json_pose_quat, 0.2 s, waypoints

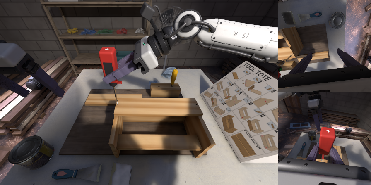R 457 100 329, 1 84 -54, 100 -1 1, 42. L 411 325 290, 26 0 -97, 1 100 0, 112. Base. Head 0 43. Camera 152 0 530, 73 0 -68, 0 -100 0
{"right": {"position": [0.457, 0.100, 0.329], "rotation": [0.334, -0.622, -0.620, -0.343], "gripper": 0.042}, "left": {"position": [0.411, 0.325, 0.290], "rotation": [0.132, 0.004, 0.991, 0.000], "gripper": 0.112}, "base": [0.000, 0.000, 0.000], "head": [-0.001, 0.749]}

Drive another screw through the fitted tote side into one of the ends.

{"right": {"position": [0.457, 0.100, 0.315], "rotation": [0.331, -0.624, -0.622, -0.338], "gripper": 0.032}, "left": {"position": [0.412, 0.325, 0.289], "rotation": [0.131, 0.004, 0.991, 0.000]}, "head": [0.002, 0.749]}
